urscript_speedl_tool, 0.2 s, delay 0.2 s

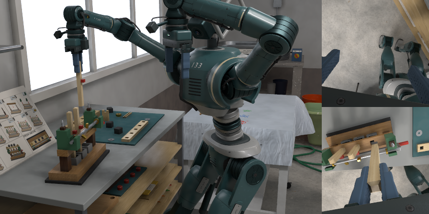R -325 238 1470, 0 100 0, 20 0 98, 15. L 44 194 1120, 0 100 0, -35 0 94, 110. Base. Camera 613, -1 26 97, 100 2 0

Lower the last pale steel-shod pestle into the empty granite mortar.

speedl(in_tool([-0.004, -0.009, 0.080, 0.00, 0.00, 0.00]), a=5) # right
rq_move(238) # right
speedl(in_tool([0.000, 0.000, 0.000, 0.00, 0.00, 0.00]), a=5) # left
rq_move(0) # left
set_base([0.000, 0.000, 0.00])
